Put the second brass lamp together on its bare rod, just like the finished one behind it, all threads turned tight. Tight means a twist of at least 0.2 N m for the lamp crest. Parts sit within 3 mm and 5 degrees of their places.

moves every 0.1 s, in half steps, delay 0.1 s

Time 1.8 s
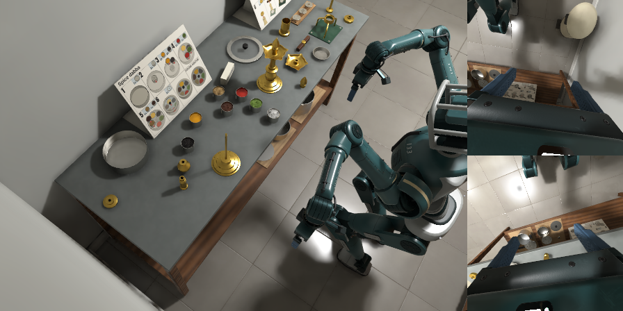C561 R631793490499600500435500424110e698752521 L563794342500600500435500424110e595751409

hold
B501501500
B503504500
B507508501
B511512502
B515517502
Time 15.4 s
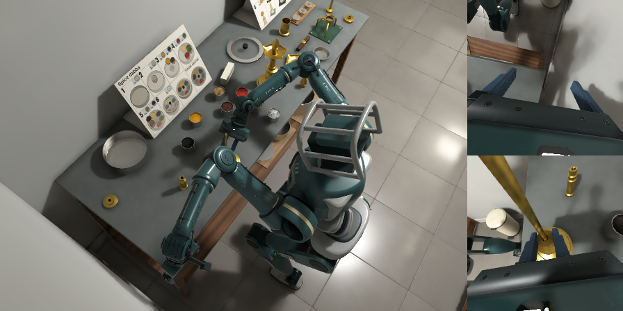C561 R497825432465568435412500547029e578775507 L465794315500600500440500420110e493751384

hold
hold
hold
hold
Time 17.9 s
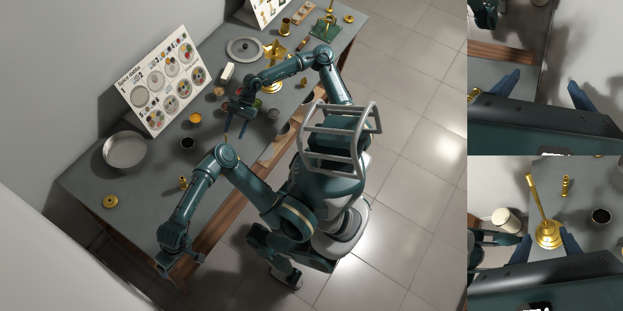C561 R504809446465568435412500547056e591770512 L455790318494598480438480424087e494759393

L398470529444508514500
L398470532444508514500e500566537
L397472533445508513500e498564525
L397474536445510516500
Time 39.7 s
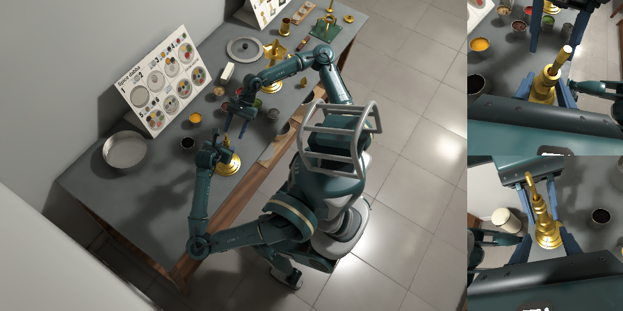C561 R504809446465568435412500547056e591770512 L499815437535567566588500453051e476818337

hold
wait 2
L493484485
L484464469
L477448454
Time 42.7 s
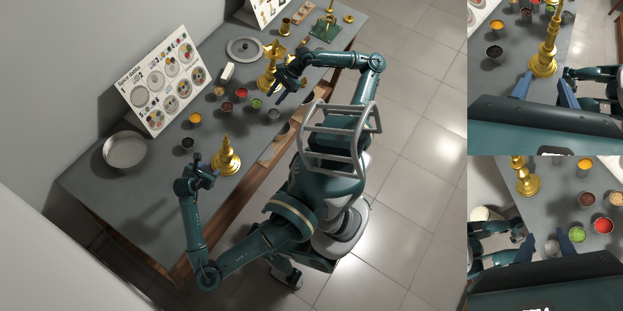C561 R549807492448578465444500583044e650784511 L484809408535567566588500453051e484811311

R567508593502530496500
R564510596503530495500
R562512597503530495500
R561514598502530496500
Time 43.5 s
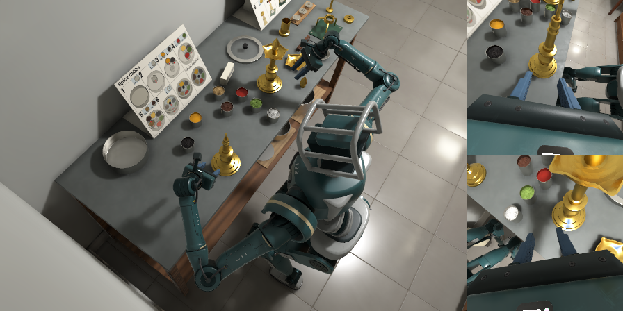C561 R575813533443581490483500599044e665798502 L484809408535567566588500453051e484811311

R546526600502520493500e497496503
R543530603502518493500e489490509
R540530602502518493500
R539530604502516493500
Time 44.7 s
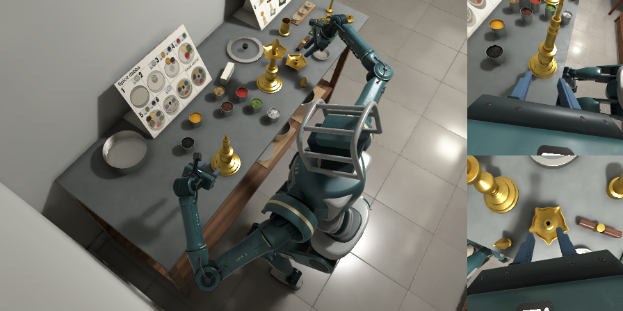C561 R592825574450587504507500600044e656791509 L484809408535567566588500453051e484811311

hold
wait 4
R488528505
R478556511
R471572512
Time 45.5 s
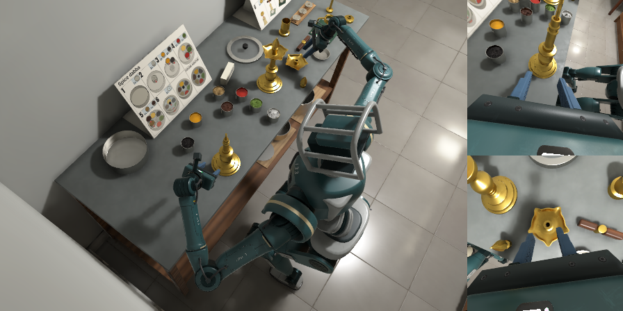C561 R590831575450587504507500600044e655790509 L484809408535567566588500453051e484811311

R468568506
R471558503500500500500e475492511
R479544503
R486522502
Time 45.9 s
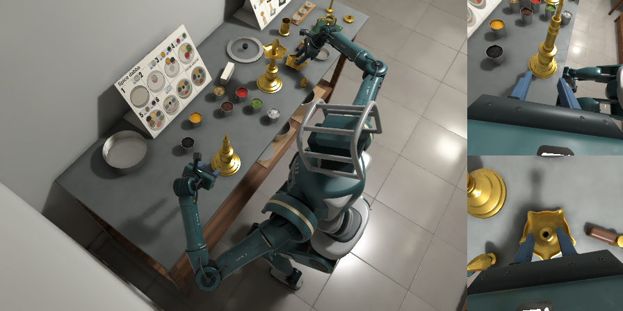C561 R583844577450587503507500600044e651789512 L484809408535567566588500453051e484811311

hold
hold
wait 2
R500500500500500500467
hold
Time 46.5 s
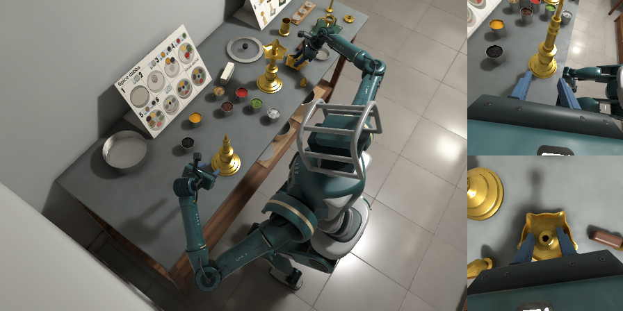C561 R583844577450587503507500600044e650789512 L484809408535567566588500453051e484811311

hold
hold
hold
hold
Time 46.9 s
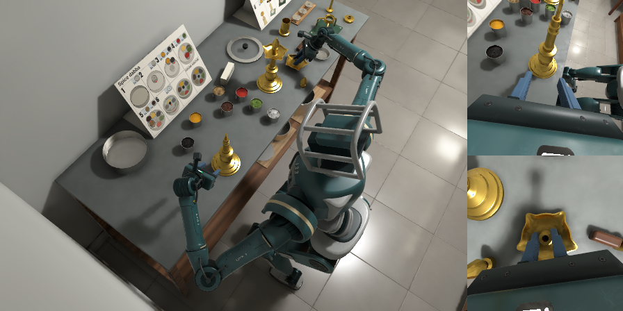C561 R583844577450587503507500600024e650789512 L484809408535567566588500453051e484811311

R500494500
R502470499
R502438493
R509416474500496500500
R521410453500492500500
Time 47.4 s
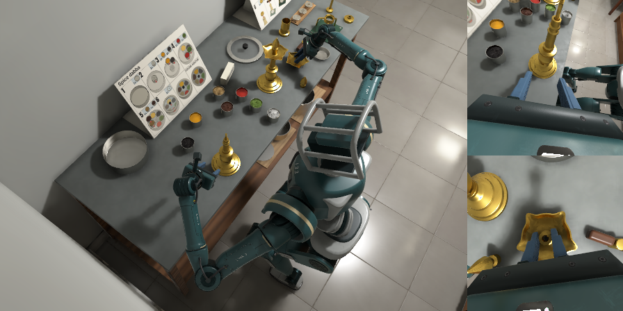C561 R584834574450587503506500600024e653789511 L484809409535567566588500453051e484811311

R529414436500490500500
R533420424500488500500
R526426417498488501500
R518432411498488501500
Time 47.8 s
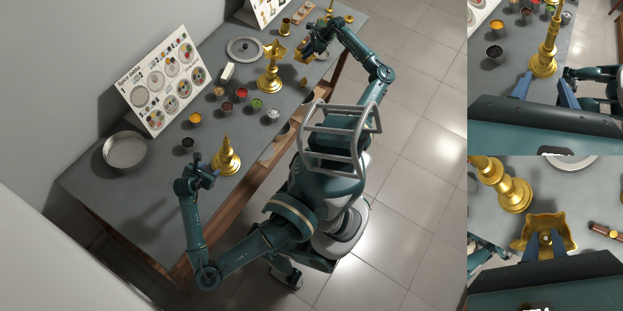C561 R590819561450587500499499600024e662794505 L484809409535567566588500453051e484811311

R503440405498488501500
R486450401500488500500e509522489
R467464400499490498500
R452476399497492500500
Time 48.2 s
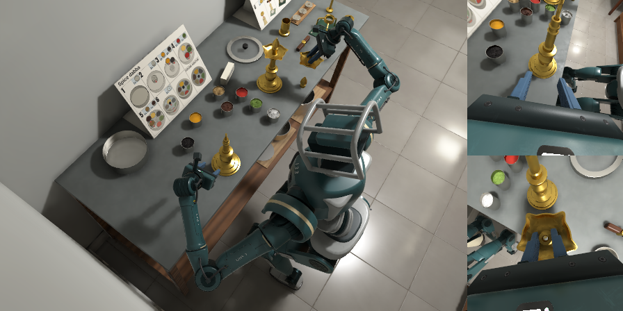C561 R588806538451587496491499600024e665798502 L484809409535567566588500453051e484811311

R444486401497492500500
R441490403498492501500
R438490403498494501500
R438492403498494501500
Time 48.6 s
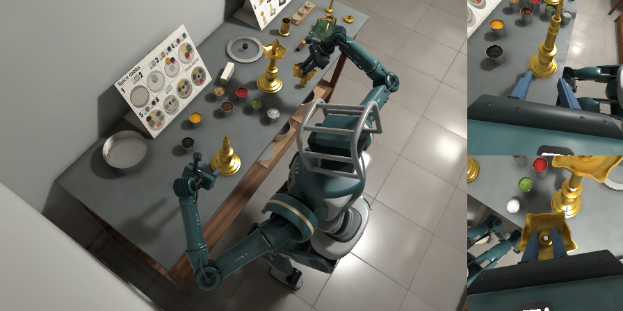C561 R577804520451587493486500599024e664795504 L484809409535567566588500453051e484811311

R438492403498494501500
R438492403498494501500
R436490404498492501500
R435488406498490501500e444438524
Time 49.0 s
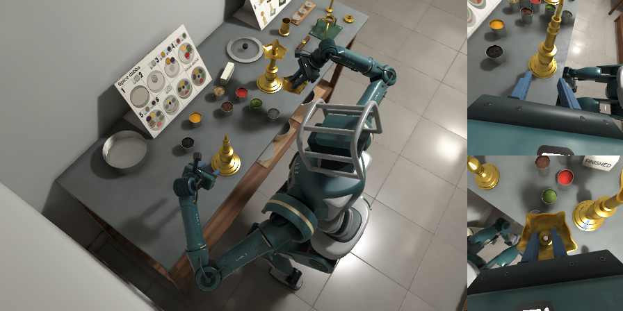C561 R564803500451587492483500598024e656787509 L484809409535567566588500453051e484811311

R433484407498490501500
R430478410500488500500
R429476411497486500500
R426474413497484500500
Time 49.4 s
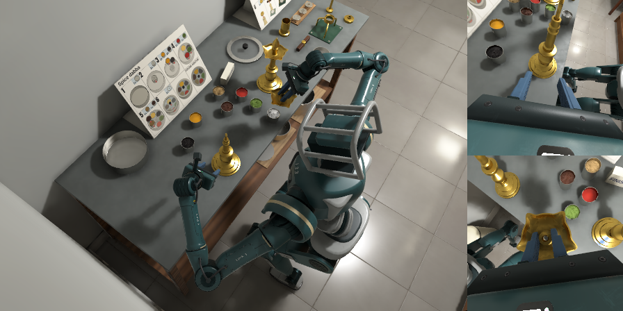C561 R548798479452587487473500596024e641772513 L484809408535567566588500453051e484811311

R424468418498480501500e405424497
R422464422498478501500e403428488
R422460425498478501500e401438482
R422458427498476501500e400450478
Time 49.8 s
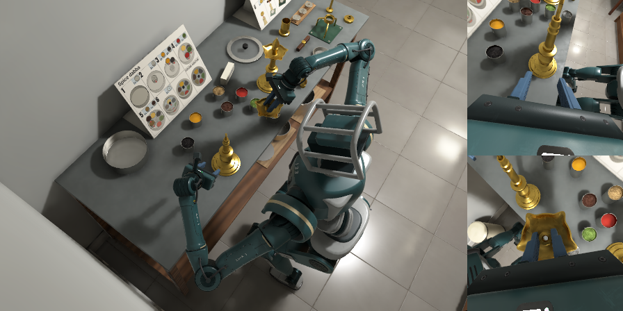C561 R534792464455587481461500592024e620757511 L484809408535567566588500453051e484811311

R420452431498472501500e400460473
R421452436498472501500e403468467
R433458449498476501500e419478470
R450466464498482501500e439486476
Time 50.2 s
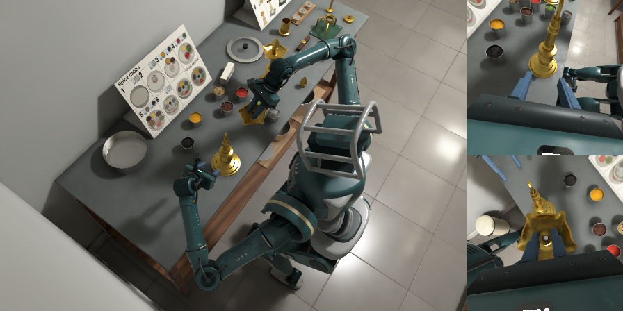C561 R516782449460587471442500582024e600749504 L484809408535567566588500453051e484811311

R473480481498490501500
hold
hold
hold
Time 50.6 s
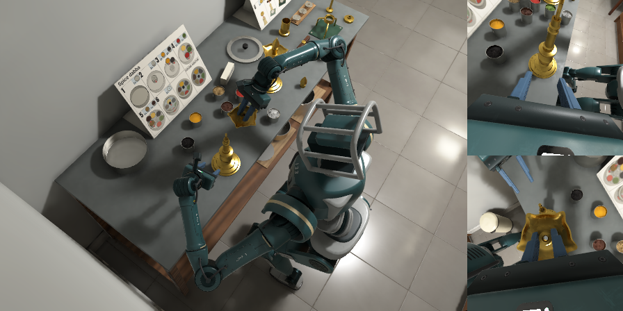C561 R513779447461587469439500579024e595749503 L484809409535567566588500453051e484811311

hold
R480500483
R460502466
R445504455
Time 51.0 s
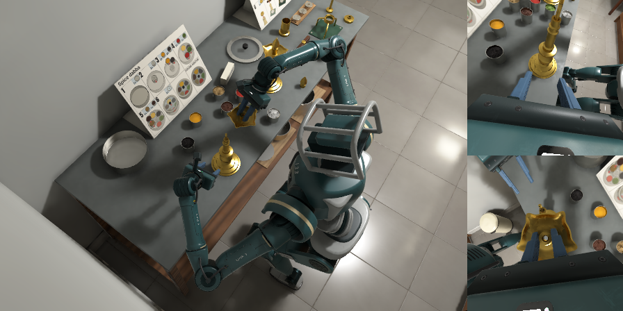C561 R508780443461587469439501579024e591748500 L484809409535567566588500453051e484811311

R445504455501500502500
R453506461
R465508469
R479510481
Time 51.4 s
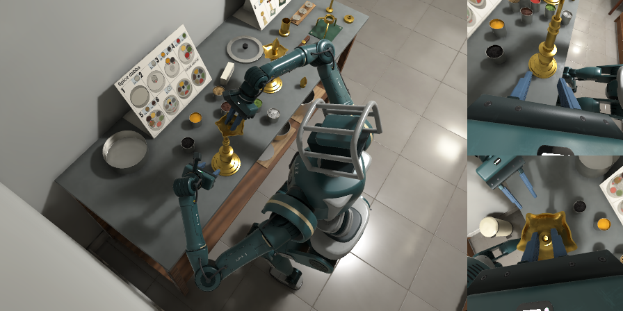C561 R499781435461587470439500579024e580747493 L484809408535567566588500453051e484811311

R488510489
R495510497
R499510498
R501512502e504498502
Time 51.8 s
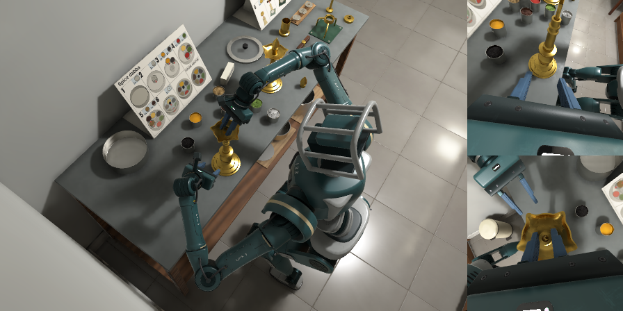C561 R496784433461587470439500579024e578747493 L484809408535567566588500453051e484811311

R501512502
R502510499
R502512499
hold
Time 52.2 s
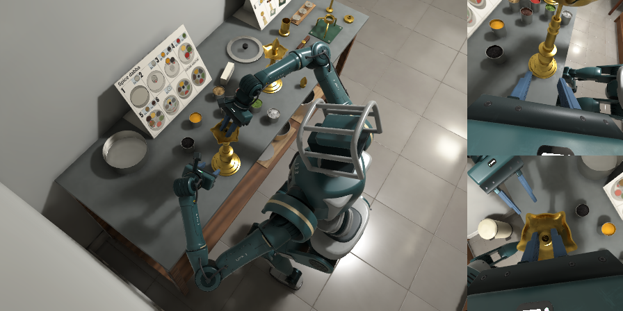C561 R497787433461587470439500579024e579747493 L484809408535567566588500453051e484811311

hold
hold
hold
R500520500
R500542500
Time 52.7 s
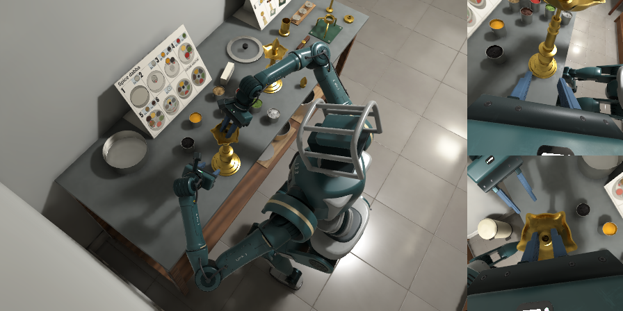C561 R496789433460587470439500579024e579748493 L484809408535567566588500453051e484811311

R501542502
R501524502
R502508499
R502506499500500500520
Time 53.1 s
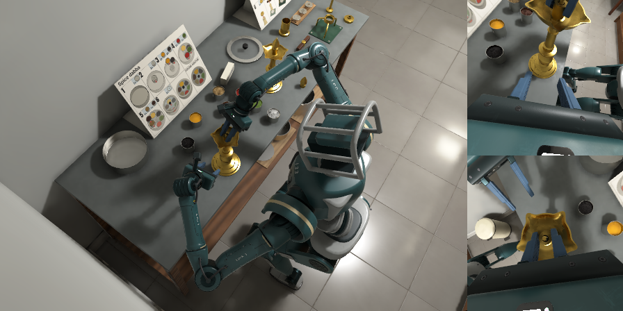C561 R496795433460587470439500579024e578750495 L484809408535567566588500453051e484811311

hold
hold
hold
hold
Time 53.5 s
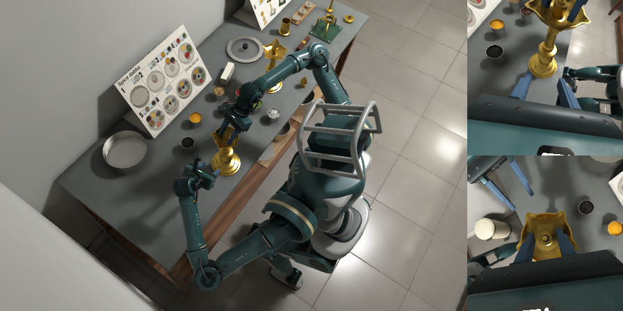C561 R497795433460587470439500579043e578750495 L484809408535567566588500453051e484811311

hold
R509474508
R523446517
R535424528502498499500
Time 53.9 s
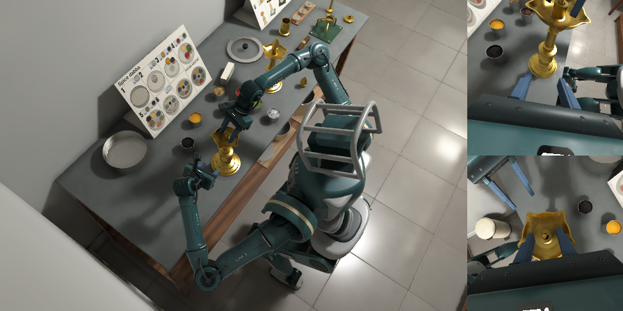C561 R499790435460587470439500579044e581749496 L484809408535567566588500453051e484811311

R544422539503492495515
R555450558509482489500e541496517
R568490573514470483500e538508526
R572522583521462479500
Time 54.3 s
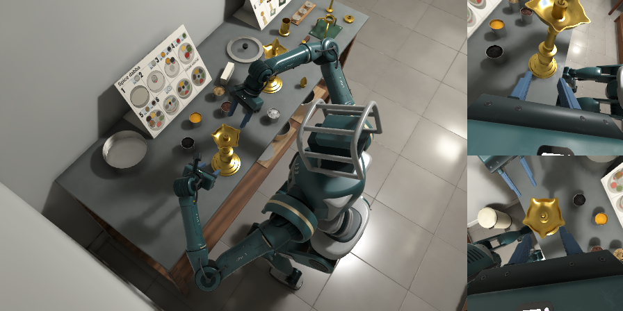C561 R511780447470591471429500570059e589748500 L484809408535567566588500453051e484811311

R570542585524460479500
R570550582526458481500
R572548583524458485500
R572544583521456487500e546526529
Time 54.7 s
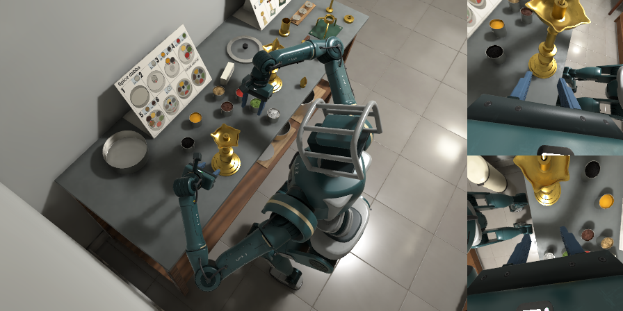C561 R526789464490598482411499546059e596754507 L484809408535567566588500453051e484811311

R573542582519456489500e553526528
R573540579518456493500e560530527
R574538577513456497500
R575538575510456499500
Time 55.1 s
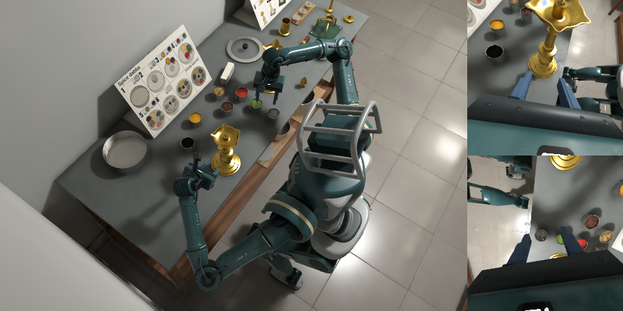C561 R541797481498600492401500515059e609761513 L484809408535567566588500453051e484811311

R575536575509458498500
R574534577509458498500
R572534578507456499500e582544506
R571532579506456500500e581540499
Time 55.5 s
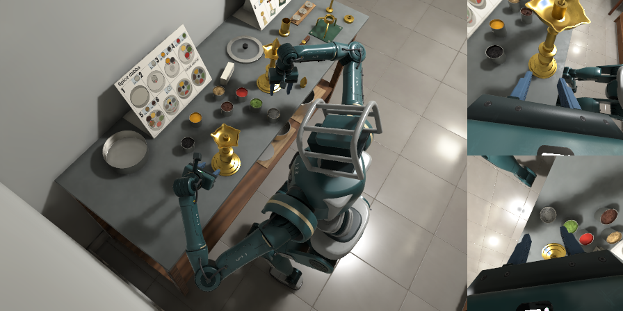C561 R557805498500600498401500483059e627771516 L484809408535567566588500453051e484811311

R568532579503458500500
R566532580503460500500
R564532584503460500500
R563530586503460500500
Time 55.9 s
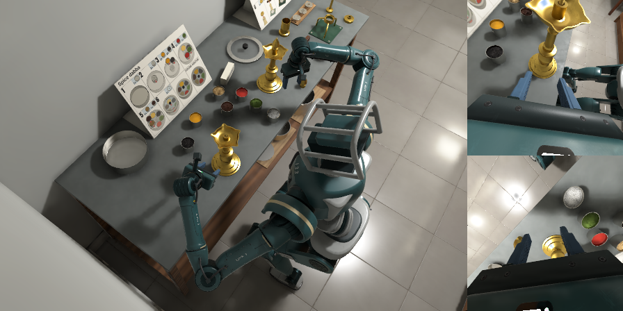C561 R572812515500600500411500454059e643781514 L484809408535567566588500453051e484811311

R560530585502460499500
R559530587500460500500
R556528584500462500500
R548524572500468500500
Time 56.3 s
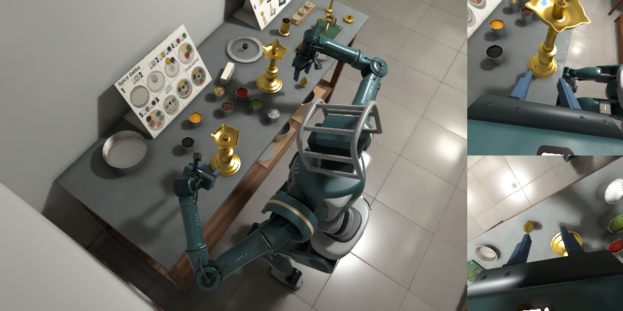C561 R586819536500600500430499429059e652787511 L484809408535567566588500453051e484811311

R534518555502476499500
R518510530502488499500
R505502509
hold
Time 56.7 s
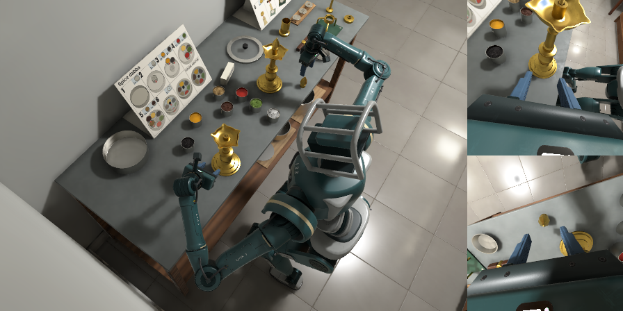C561 R590821541500600500436500423059e654789510 L484809408535567566588500453051e484811311

hold
R500522500
R501546502
R503568503
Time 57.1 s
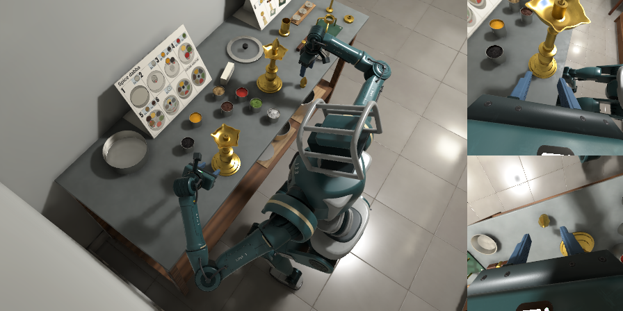C561 R590825541500600500436500423059e654790510 L484809408535567566588500453051e484811311

R501576502
R501572502
R501564502
R500550500
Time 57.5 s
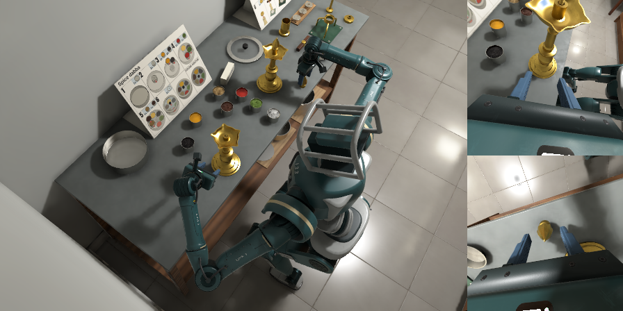C561 R590841542500600500436500423059e656792509 L484809408535567566588500453051e484811311

R500536500
R500518500
R500506500
hold
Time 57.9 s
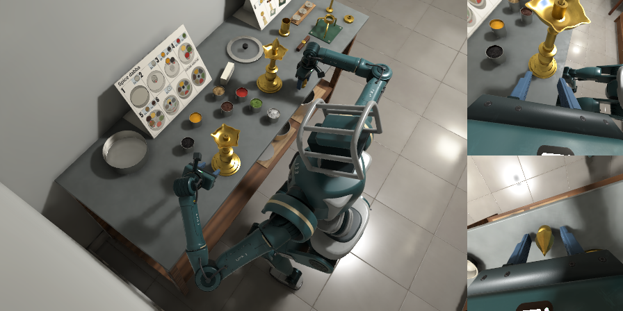C561 R590846542500600500436500423059e657792509 L484809408535567566588500453051e484811311

hold
R500500500500498500461
hold
R500500500500500500500
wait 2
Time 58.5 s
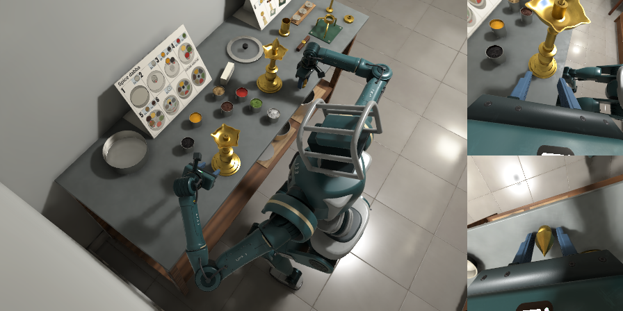C561 R590846542500600500436500423036e657792509 L484809408535567566588500453051e484811311

hold
hold
hold
R499484498
